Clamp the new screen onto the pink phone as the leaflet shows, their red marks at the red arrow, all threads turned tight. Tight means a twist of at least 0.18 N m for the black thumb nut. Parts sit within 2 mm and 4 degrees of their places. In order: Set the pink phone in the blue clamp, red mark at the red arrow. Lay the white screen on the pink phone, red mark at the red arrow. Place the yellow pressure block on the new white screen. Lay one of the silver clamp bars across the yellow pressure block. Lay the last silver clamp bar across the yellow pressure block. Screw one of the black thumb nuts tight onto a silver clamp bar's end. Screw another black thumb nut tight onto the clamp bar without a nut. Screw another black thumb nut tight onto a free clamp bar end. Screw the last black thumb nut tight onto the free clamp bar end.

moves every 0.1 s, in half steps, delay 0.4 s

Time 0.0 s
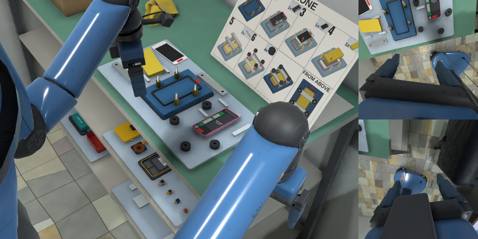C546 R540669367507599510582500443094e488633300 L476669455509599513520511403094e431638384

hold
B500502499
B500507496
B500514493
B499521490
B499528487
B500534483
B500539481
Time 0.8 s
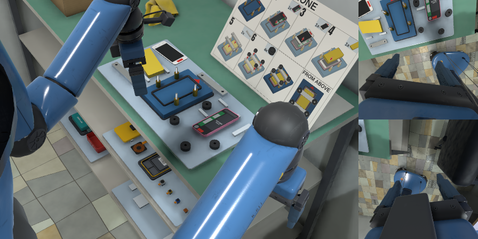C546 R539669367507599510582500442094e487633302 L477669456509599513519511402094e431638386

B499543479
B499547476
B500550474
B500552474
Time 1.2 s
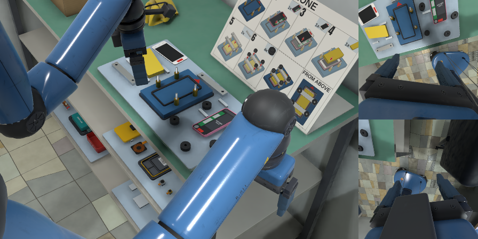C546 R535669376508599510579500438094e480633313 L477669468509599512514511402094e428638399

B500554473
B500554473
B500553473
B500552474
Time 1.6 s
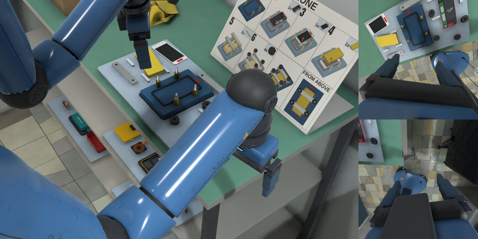C546 R531669387508599509574500432094e471633329 L480669483510599511506511401094e426638419

B499550476
B499546477
B500541479
B500537482
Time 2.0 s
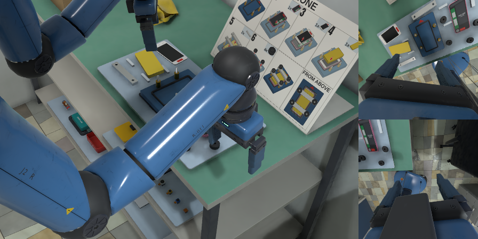C546 R527669401509599508568500427094e462633347 L484669501511599510498511401094e425638441

B499531485
B499525487
B500519490
B500512494
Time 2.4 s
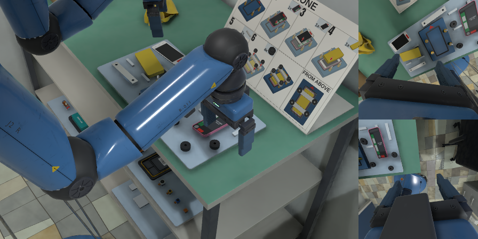C546 R525669412510599507563500422094e457633362 L488669514512599509491510401094e425638458

hold
hold
hold
hold
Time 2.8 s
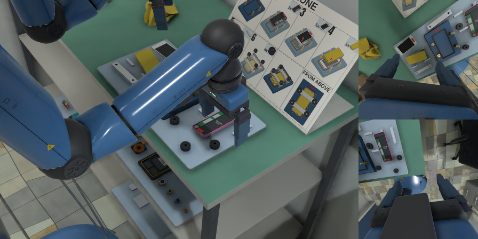C546 R524669417510599507561500420094e454633369 L491669520512599509488510401094e426638466

hold
hold
R490500487500502497500 L509510489500518503473
R480502470502506496500 L521518469500538503500
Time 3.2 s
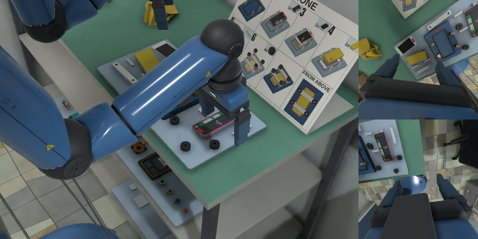C546 R524669416510599507561500420094e454633369 L491669519512599509488511401094e426638466

R470502451503510492500 L533526450501560504500
R461502435505512487500 L542536436501578504500
R451504422506514486500 L547542431503590503500
R446504414506516486500 L550544428501594501500
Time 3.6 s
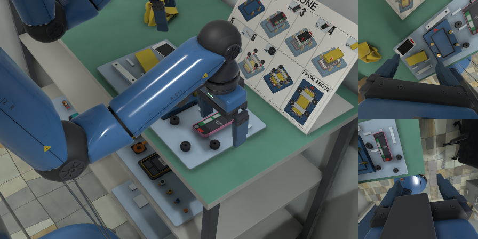C546 R522669413512599507559499419094e451634367 L493672517512599507474510404087e426638466

R445504412506516486500 L552544427500596500500
R447506415506516486500 L553544428500596497500
R454504425506514486500 L553546428502596496500
R461502438505512490500 L552546427500596494500
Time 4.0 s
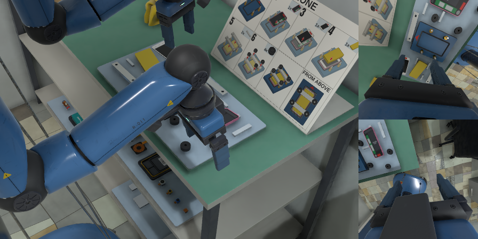C546 R512670396522597510550498413094e432638354 L503681502511599501420510440067e428638464

R472502455504508493500 L552544427499596493500
R482504473503506494500 L553544428500594492500
R492502486 L549542432500588489500
L544538439500578489500
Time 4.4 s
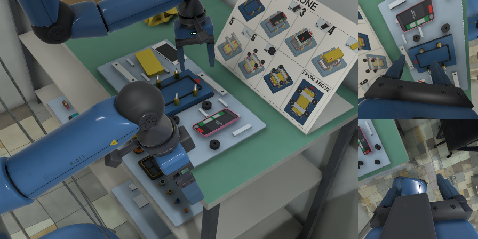C546 R501671380533594512540498408094e410637345 L515691486511599494401512510067e433637464

L531534460500554492500
L518530478499530496500
L507516490500512497500
hold
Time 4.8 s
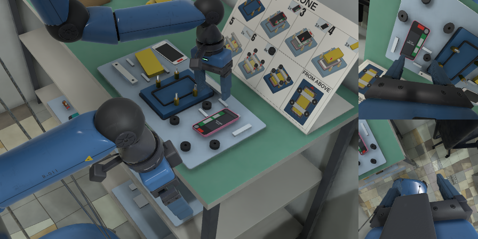C546 R499671376535593512537498407094e405635344 L524700472511599487425517564067e439636464

L499498501499500499500
hold
L500500500500500500500
hold
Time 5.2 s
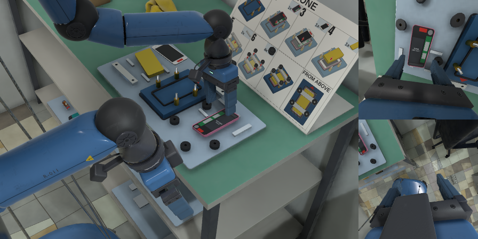C546 R499671376535593512537498407094e405635344 L528705468511598485441519578067e444634463

hold
hold
L501512499
L503526494501502499500
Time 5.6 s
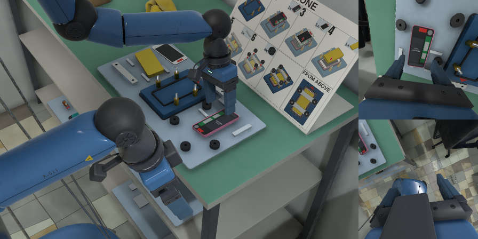C546 R499671376535593512537498407094e405635344 L528705468511598485441519578067e443634463

L504534493
L506534495
L504528496
L500520497
L499510499
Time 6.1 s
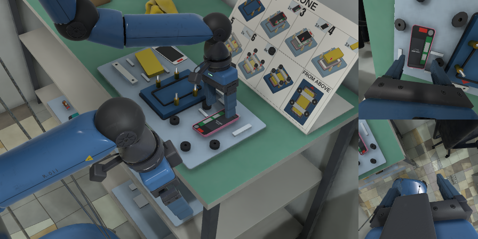C546 R499671376535593512537498407094e405635344 L528709467512598485442519579067e445634463

L500502500501502499485
hold
L500498500500500500500
hold
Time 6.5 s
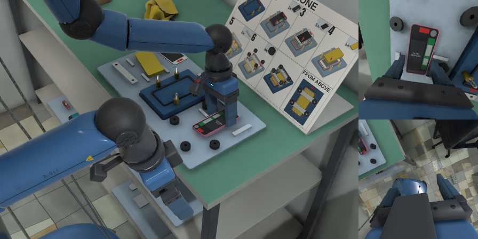C546 R499671376535593512537498407094e405635344 L529714466512598485442519579067e447633463

L500500500
hold
L500498500
L499490499501500501491
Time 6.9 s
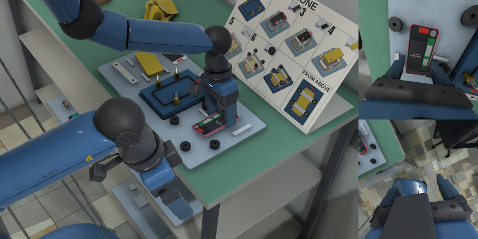C546 R499671376535593512537498407094e405635344 L529714466512598486442519580064e447633463

L500480497504500502500
L502484493510500502500
L500494489517498503500
L499498487518498505500
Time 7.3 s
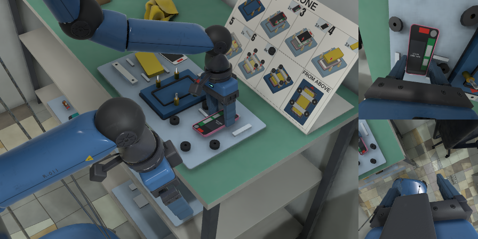C546 R499671376535593512537498407094e405635344 L529714466512598486442518580057e446634463

L500498489518500505500
L502502490515500505500
L502506493510500502500
L500510497504500502500
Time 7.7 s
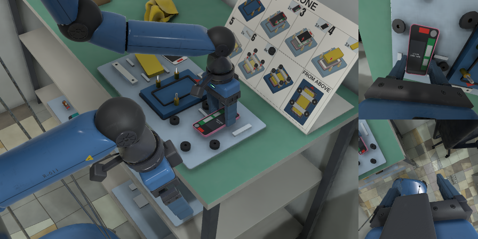C546 R499671376535593512537498407094e405635344 L529712465510599495441510580057e446634461

L499512499
hold
L499502499500500500510
hold
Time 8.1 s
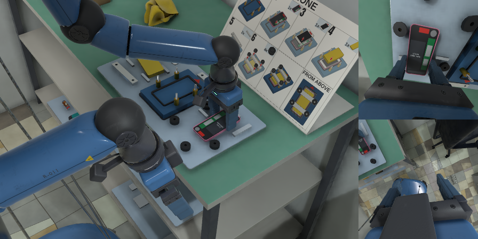C546 R499671376535593512537498407094e405635344 L529713463507600505441500581057e448633459

hold
hold
hold
hold
hold
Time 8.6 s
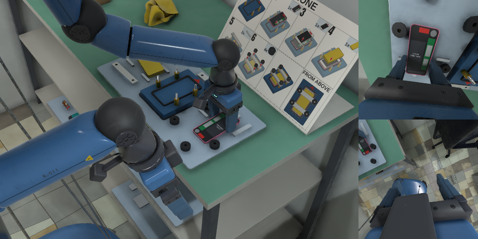C546 R499671376535593512537498407094e405635344 L530714463507600505441500581057e449633459

hold
L494480497
L486462491
L478464485
L476474484
L485486490
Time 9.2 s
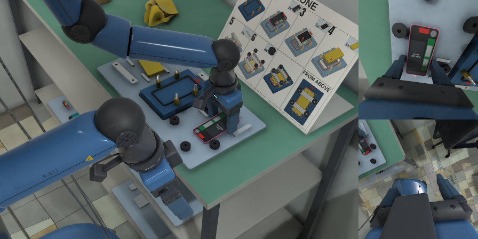C546 R499671376535593512537498407094e405635344 L529714462507600505441500581067e448633459

hold
hold
hold
L500500500
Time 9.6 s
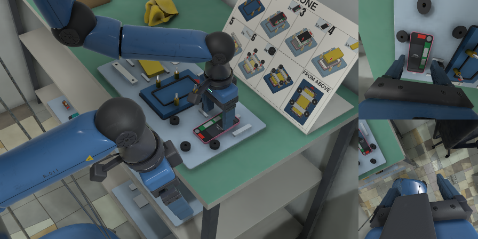C546 R499671376535593512537498407094e405635344 L525706459507600505441500581067e442635458

hold
hold
hold
L500518500501500499500
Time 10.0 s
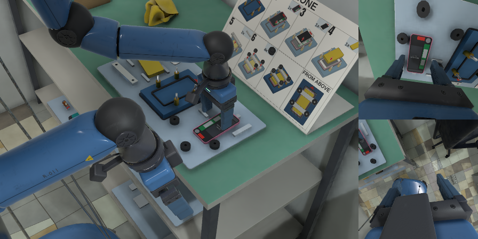C546 R499671376535593512537498407094e405635344 L525707459507600505441500581067e442635458

L503536500
L503536500
L501526501
L499514501
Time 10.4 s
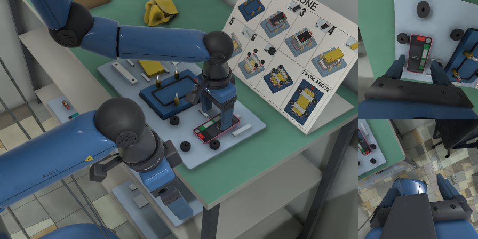C546 R499671376535593512537498407094e405635344 L525706459507600505441500581067e442635458

L500504500500500500484
L500500500
hold
hold
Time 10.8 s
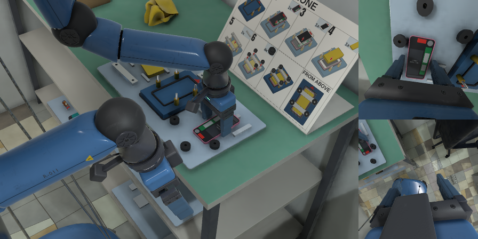C546 R499671376535593512537498407094e405635344 L525714459507600506441500581067e444634458

hold
hold
L500496500501500499491
L500478500
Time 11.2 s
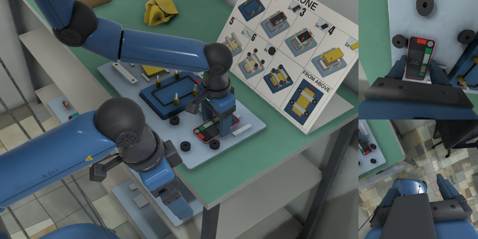C546 R499671376535593512537498407094e405635344 L525714460507600506441500581058e444634458

L499458501500502500500
L494438505500518503500
L488428514501540504500
L481448523503566506500
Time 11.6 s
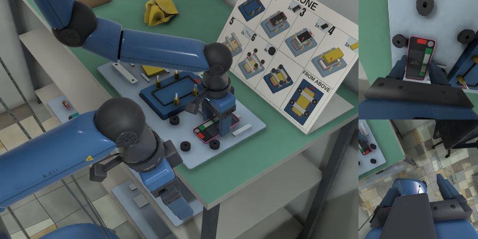C546 R499671376535593512537498407094e405635344 L525712459508600506441499581057e443635458

L472480532504584507500
L471494536507594507500
L472496537505596506500
L473496536504596507500
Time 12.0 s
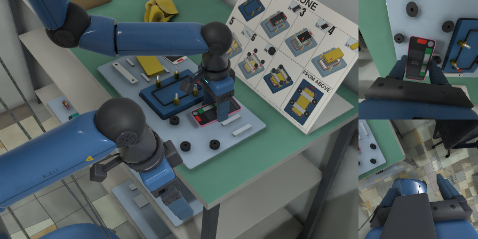C546 R499671376535593512537498407094e405635344 L524700462507600505460498592057e440636458

L472498535504596507500
L471498533503598506500
L472496535503598506500
L472496535503596506500
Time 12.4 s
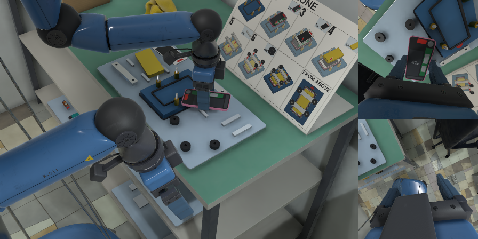C546 R499671376535593512537498407094e405635344 L517698470505600504539494592057e434637460

L472496535501596504500
L471498536501598504500
L471498536501598504500
L472496535501596504500
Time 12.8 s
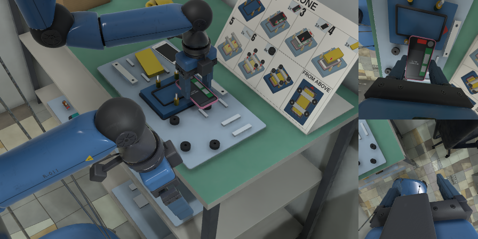C546 R499671376535593512537498407094e405635344 L510698478503600502591496541057e430638461

L472496535500596503500
L474498530500590503500
L478500526500578503500
L485512519501552501500
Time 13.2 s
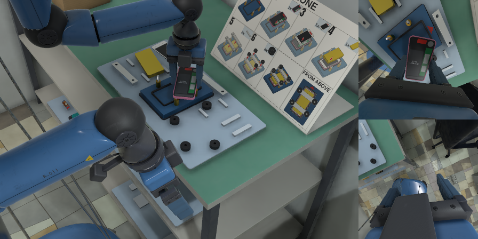C546 R499671376535593512537498407094e405635344 L504697486501600501595499468057e427638462

L491522511500528500500
L496516504500512500500
hold
hold
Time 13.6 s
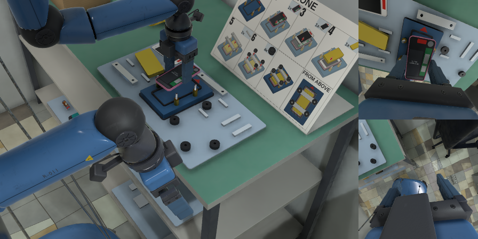C546 R499671376535593512537498407094e405635344 L499698492500600500563500422057e425638462

hold
hold
hold
hold
L501516499
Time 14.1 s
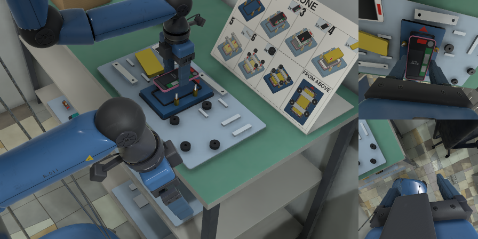C546 R499671376535593512537498407094e405635344 L498701492500600500559500419057e424638462

L501534499
L500542500
L500540500
L500530500
L500518500
hold
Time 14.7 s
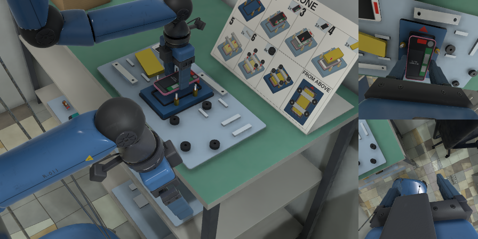C546 R499671376535593512537498407094e405635344 L499706492500600500559500419057e425638462

hold
hold
hold
L500500500500500500510
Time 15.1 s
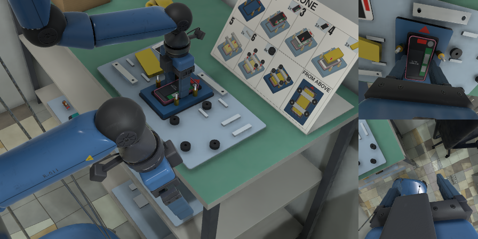C546 R499671376535593512537498407094e405635344 L499712492500600500558500419057e426638462

hold
hold
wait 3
L499496499
L499480499
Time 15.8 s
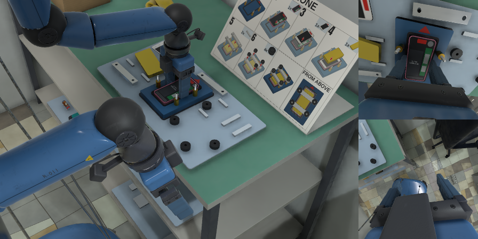C546 R499671376535593512537498407094e405635344 L499712492500600500559500419066e426638462

L498460504500498500496
L498450524500478500500
L494452547500454500500
L492474571500432500500
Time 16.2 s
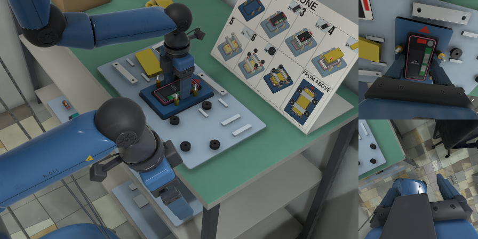C546 R499671376535593512537498407094e405635344 L499710492500600500559500419067e425638462

L490498589499414501500
L490510597499408501500
L489512596501406501500
L487510594501406501500
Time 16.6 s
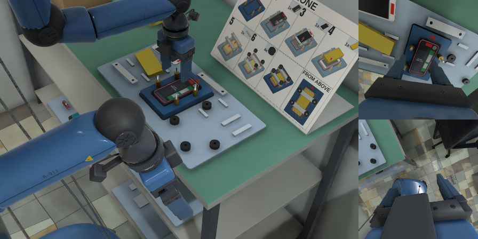C546 R499671376535593512537498407094e405635344 L497701502500600500581500442063e427638464

L489508593501408501500
L489508587503414500500
L491508578503424500500
L493514554500446500500
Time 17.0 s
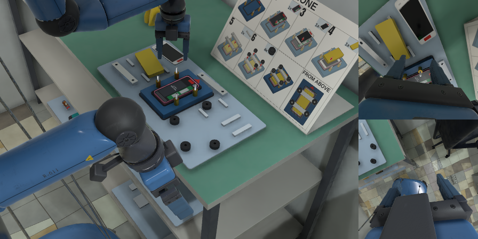C546 R499671376535593512537498407094e405635344 L495703523500600499599500510063e434636473

L496520531500470500500
L498514513501488501500
hold
hold
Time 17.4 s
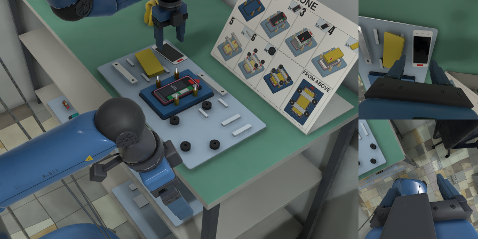C546 R499671376535593512537498407094e405635344 L493705539500600500581500559063e438633481

hold
hold
hold
hold
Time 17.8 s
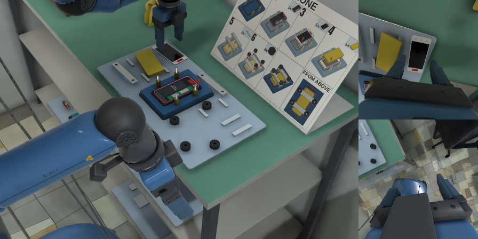C546 R499671376535593512537498407094e405635344 L493708541499600500575501566063e440632484

L501520499
L500540497501502499500
L500542497
L501534499
L500518500
